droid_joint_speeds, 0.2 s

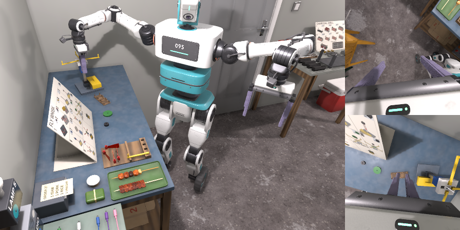R joints 64 111 -62 110 -81 88 34, 275 -554 230, 2 -1 -100, -54 -84 0, 20. L joints 6 109 6 104 111 -97 16, 351 472 325, 0 0 -100, 0 -100 0, 128. Torso joints 393. Base. Camera 1170 453 871, -72 -33 -60, -45 89 5

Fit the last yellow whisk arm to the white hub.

[-0.14, -0.37, 0.17, 0.50, -0.18, -0.02, 0.92, 0.84, 0.01, 0.00, -0.01, 0.00, 0.00, 0.00, 0.00, 0.00, 0.000, 0.000, 0.000, 0.00]
